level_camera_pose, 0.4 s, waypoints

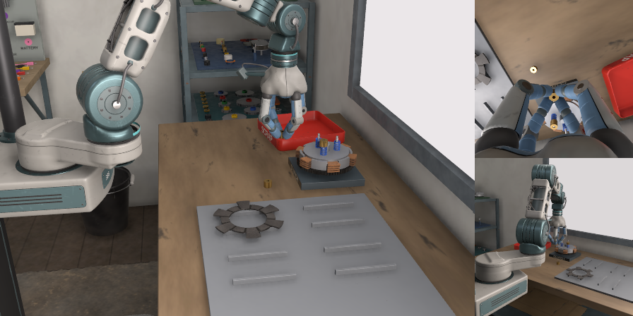R 99 461 1191, 0 100 0, 84 0 55, 13, tips 0 -16 156, 16 0 156, 0 16 156, -16 0 156. Base. Camera 582, -1 41 91, 100 2 0
R525615548500600500584500555013t500500500i500500500m500500500r500500500 B500500500

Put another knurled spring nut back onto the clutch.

R537610549500600500507500600000t500509495i484500491m500485492r516500491
